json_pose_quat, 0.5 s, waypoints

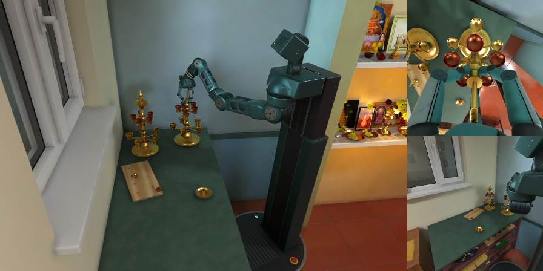R 286 -563 284, 0 1 -100, -87 49 0, 19, tips 0 -19 152, 15 8 151, -15 9 152. Base. Camera 948 925 1019, -40 -76 -51, -89 45 3
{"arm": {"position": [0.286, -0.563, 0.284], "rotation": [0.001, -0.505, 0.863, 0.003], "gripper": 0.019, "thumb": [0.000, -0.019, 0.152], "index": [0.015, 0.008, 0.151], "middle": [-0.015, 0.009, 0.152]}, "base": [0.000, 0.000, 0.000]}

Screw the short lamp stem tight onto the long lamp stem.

{"arm": {"position": [0.286, -0.563, 0.283], "rotation": [0.002, -0.402, 0.916, 0.002], "gripper": 0.027, "thumb": [0.000, -0.024, 0.153], "index": [0.018, 0.011, 0.152], "middle": [-0.018, 0.010, 0.153]}, "base": [0.000, 0.000, -0.001]}
